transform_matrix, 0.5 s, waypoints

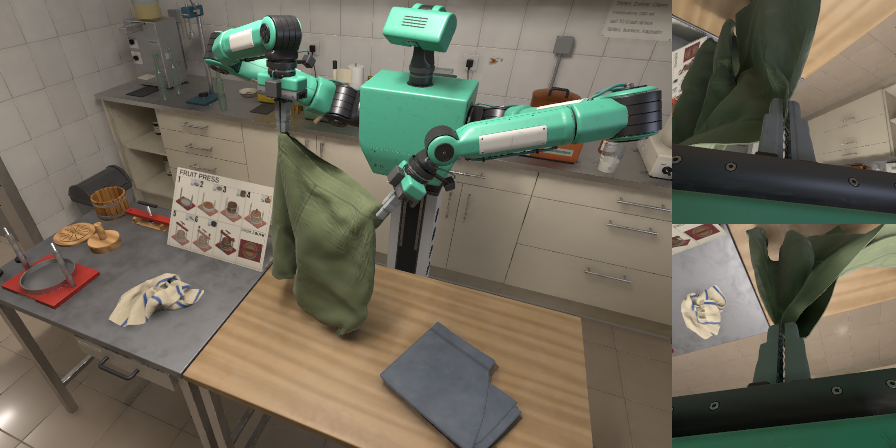R 491 -225 596, 10 -1 -99, 8 100 0, 3. L 524 51 439, 24 -52 -82, 91 43 -1, 3. Camera 1311 291 985, -74 -34 -58, -41 91 0
right matrix: -0.991 0.083 0.103 0.491 0.082 0.997 -0.010 -0.225 -0.103 -0.002 -0.995 0.596; gripper: 0.003
left matrix: -0.354 0.905 0.235 0.524 0.742 0.425 -0.518 0.051 -0.569 -0.009 -0.822 0.439; gripper: 0.003

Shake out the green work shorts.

right matrix: -0.954 -0.287 0.089 0.490 -0.285 0.958 0.027 -0.238 -0.093 0.000 -0.996 0.582; gripper: 0.005
left matrix: -0.429 0.886 0.176 0.513 0.810 0.463 -0.359 0.068 -0.400 -0.012 -0.916 0.482; gripper: 0.000
